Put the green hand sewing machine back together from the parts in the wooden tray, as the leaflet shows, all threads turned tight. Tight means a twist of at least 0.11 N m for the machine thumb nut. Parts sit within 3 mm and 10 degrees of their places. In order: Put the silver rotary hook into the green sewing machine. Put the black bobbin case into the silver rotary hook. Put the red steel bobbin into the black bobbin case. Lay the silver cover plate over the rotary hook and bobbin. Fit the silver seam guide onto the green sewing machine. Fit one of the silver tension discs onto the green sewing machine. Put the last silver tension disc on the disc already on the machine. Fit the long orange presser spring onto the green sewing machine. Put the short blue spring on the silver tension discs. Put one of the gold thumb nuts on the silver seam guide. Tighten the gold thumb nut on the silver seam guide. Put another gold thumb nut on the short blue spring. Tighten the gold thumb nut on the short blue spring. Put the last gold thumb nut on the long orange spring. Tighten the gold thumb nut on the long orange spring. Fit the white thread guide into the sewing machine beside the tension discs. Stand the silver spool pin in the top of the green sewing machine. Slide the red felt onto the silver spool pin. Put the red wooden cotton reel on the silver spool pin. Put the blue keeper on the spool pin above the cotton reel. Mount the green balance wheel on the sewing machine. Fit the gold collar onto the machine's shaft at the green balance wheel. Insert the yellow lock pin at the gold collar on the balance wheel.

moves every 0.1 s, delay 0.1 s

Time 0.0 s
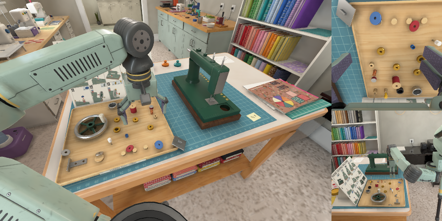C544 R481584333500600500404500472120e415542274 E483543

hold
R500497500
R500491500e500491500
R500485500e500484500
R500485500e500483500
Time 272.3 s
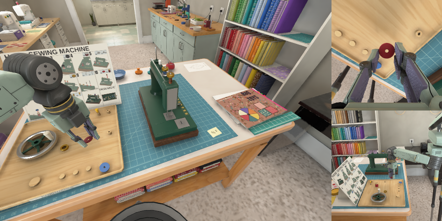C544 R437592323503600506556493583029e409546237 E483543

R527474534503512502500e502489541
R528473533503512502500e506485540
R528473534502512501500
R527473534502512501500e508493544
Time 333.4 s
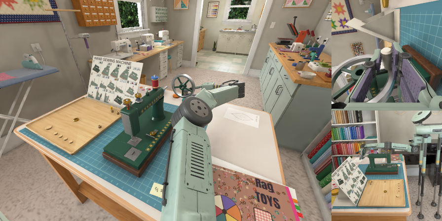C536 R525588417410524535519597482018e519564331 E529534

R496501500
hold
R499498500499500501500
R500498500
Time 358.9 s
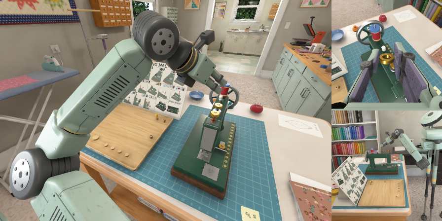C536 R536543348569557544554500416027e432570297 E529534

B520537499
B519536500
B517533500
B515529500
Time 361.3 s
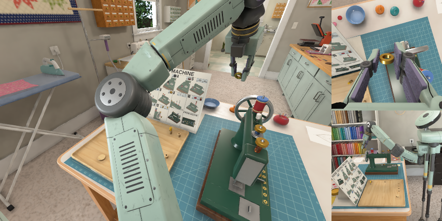C536 R570542371529591530576497435027e489535319 E529534

R541521511489490510500e570497506
R535529505488491510500
R529537499487493510500
R519545495486495509500
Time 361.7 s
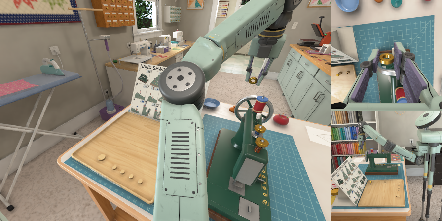C536 R587553374511598515585499447027e517537320 E529534

R510548493487497508500
R504541494489498507500
R501528495492499505500
R500513497
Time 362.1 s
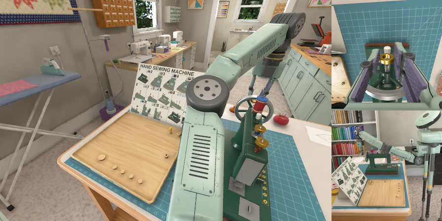C536 R591571371498600498587500451027e525545323 E529534

R499504499
hold
hold
R500500498
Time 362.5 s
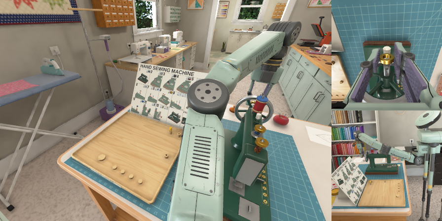C536 R591573371497600496587500451027e525546324 E529534

R498500496
R497500496
R498499497
R499500496
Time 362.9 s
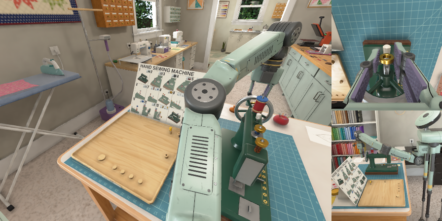C536 R590573369498600496587500451027e522546324 E529534

R498500496
R498500497
hold
hold
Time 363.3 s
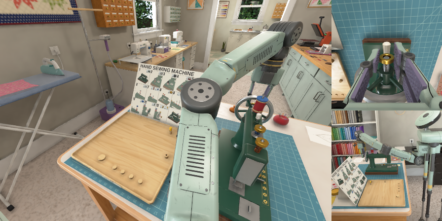C536 R589573368497600496587500451027e520546324 E529534

hold
R499500498e496496499
R497500496
R498500496
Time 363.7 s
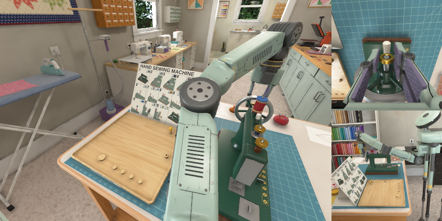C536 R589574367497600496587500451027e519545324 E529534

R499500497
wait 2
R500500500
hold
R500500500500500500510
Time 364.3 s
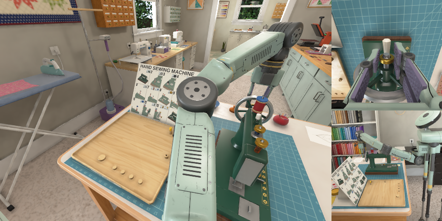C536 R588574366497600496587500451027e518545324 E529534

R500500500500500500506
hold
hold
hold
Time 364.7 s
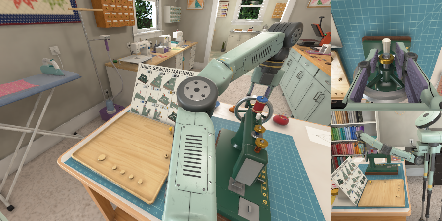C536 R588574366497600496587500451033e518545324 E529534

hold
R503495505
R505491511
R507489512
R505490512
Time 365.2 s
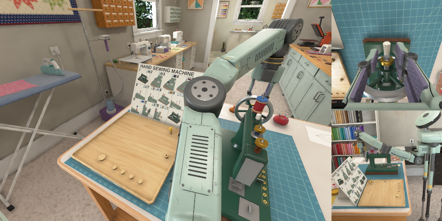C536 R590570370498600496587500451033e525544323 E529534

R495495512
R486499511
R487501505
R493501498
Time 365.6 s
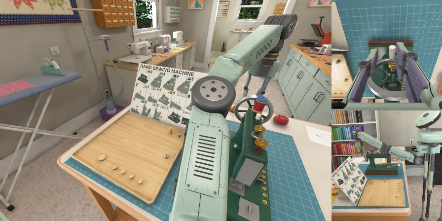C536 R587569374497600496587500451033e525544322 E529534

R496501493
R496501492
R496500493
R497500494
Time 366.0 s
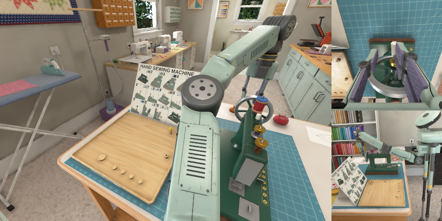C536 R585570371497600496587500451033e519543323 E529534

R499500496
hold
hold
R494496512500500499494
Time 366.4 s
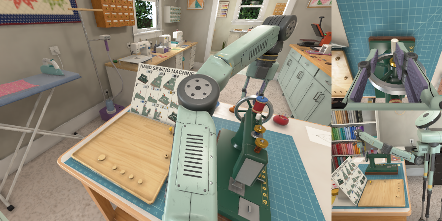C536 R584570370497600496587500451033e518543324 E529534

R487492523501500499500
R473493525503499498500
R462497520504499498500
R454502508504499498500
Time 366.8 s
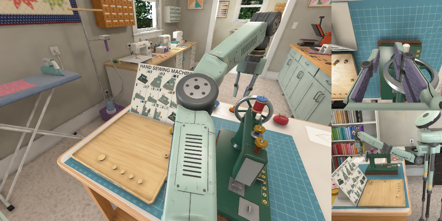C536 R573567380500600499588500452027e513542324 E529534

R454507493503500499500
R457512480
R461514473
R462517473498501500500
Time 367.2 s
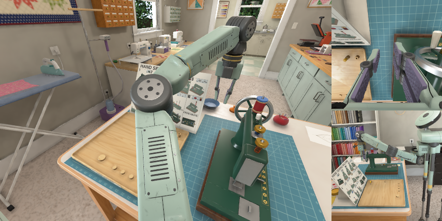C536 R554572373501600503588501452027e485543322 E529534

R460520476
R459522484498501501500
R457523493
R457523501498500500500
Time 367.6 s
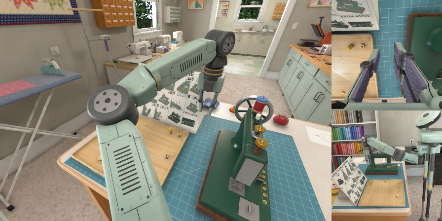C536 R536581366500600502587501451027e465548316 E529534

R457524507498500500500
R457525512
R460526515
R464528516e484507490
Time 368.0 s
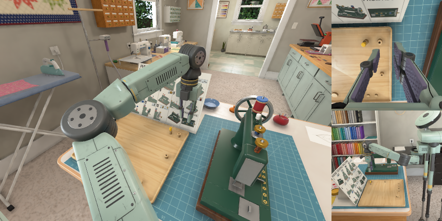C536 R517592371501600500587500451027e453556312 E529534

R469527516e489503492
R478522512
R487517508
R494509504
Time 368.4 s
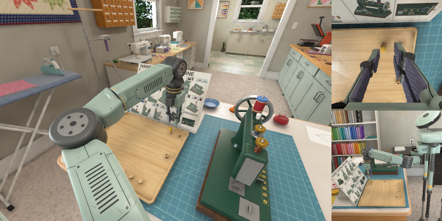C536 R507602377501600500587500451027e449558309 E529534

hold
hold
R500500500
hold
R500505500
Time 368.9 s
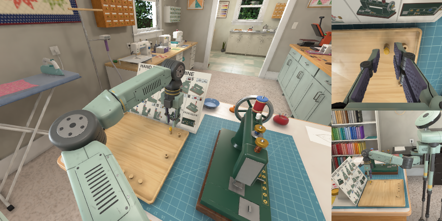C536 R507603377500600500587500451027e449558309 E529534

R500513500499501500500
R500517500
R500516500
R500511500
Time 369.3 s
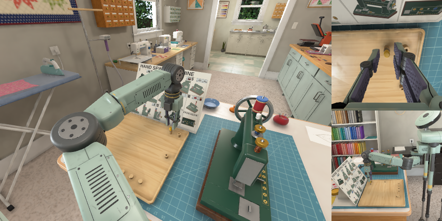C536 R507608377500600499587499450027e448561310 E529534

hold
hold
hold
hold
R500500500500500500481
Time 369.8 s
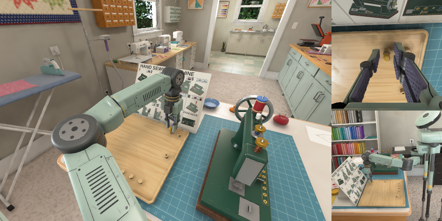C536 R507610377500600499587499450027e448562310 E529534

hold
hold
hold
hold
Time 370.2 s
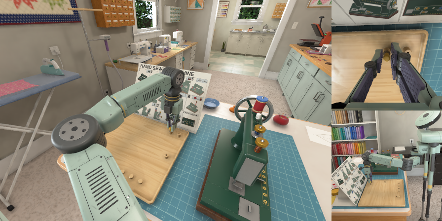C536 R507610377500600499587500450012e448562310 E529534

hold
R500500500500500500495
hold
hold
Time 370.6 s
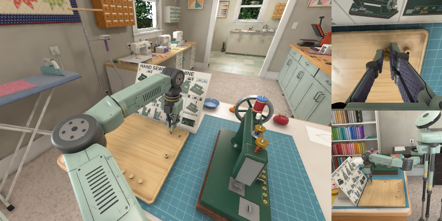C536 R507610377500600499587499450011e448562310 E529534

hold
hold
R500491500
R501482499
R505473497
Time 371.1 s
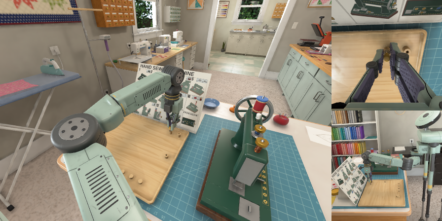C536 R507606377500600499587499450011e449560309 E529534

R511467495
R522464490501500500500
R533464486
R540466485501500500500
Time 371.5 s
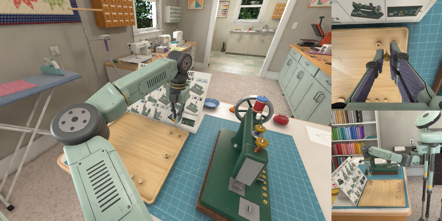C536 R516591373500600501587500450011e454552310 E529534

R543469487501500499500
R545471490
R546471494501500499500
R546472502502500498500
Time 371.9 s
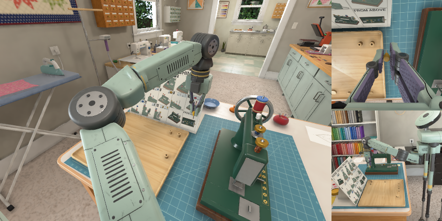C536 R535578368501600502587500450011e466544314 E529534

R545473511502500498500
R543475520502500499500
R541477526503500499500
R541479528503500499500
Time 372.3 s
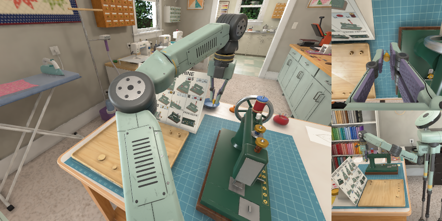C536 R555566375503600504587499450011e488539320 E529534

R543482524
R546488508
R548493491500499501500
R544497477498499502500
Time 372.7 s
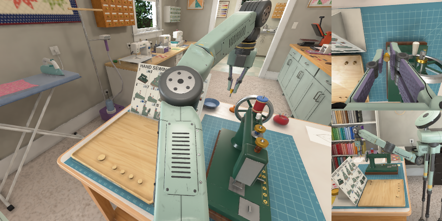C536 R575560379503600504587499451011e512537321 E529534

R537502470497500502500
R527504473497500502500
R517503480497500501500
R509502488
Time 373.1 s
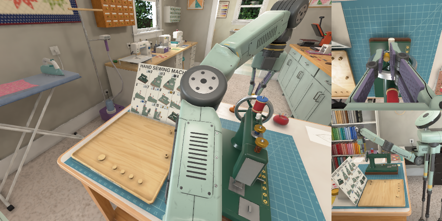C536 R587561367500600501587500451011e520537320 E529534

R502501497499500500500
hold
hold
R500502498
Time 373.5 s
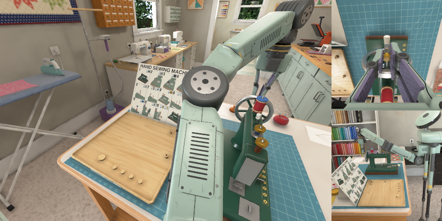C536 R588561366500600500587500451011e520537320 E529534

R499503497
R499503498
R499503500
R500504500
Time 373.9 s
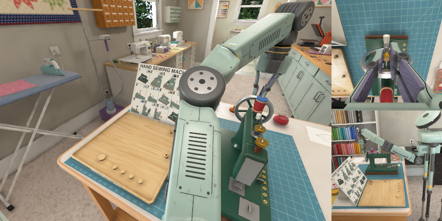C536 R588563366500600500587500451011e518537321 E529534

R500504500
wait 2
R500500500
hold
R500501500
R500505500
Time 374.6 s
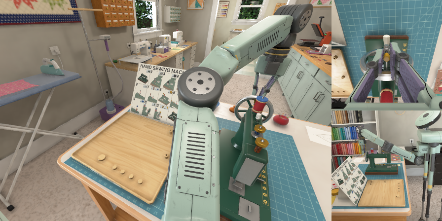C536 R588564366500600500587500451011e518538321 E529534

R500509500
R500509500
R500506500
R500503500
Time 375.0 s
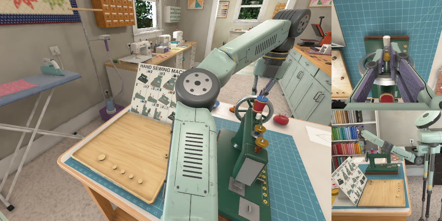C536 R588567365500600500587500451011e516539322 E529534

hold
hold
R500500500500500500512
hold
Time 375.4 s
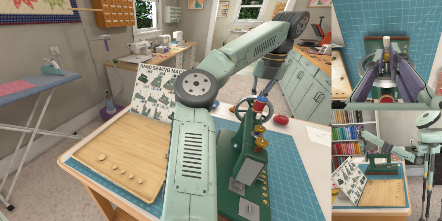C536 R588567365500600500587500451012e516539322 E529534

hold
hold
hold
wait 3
R501492502500500500516
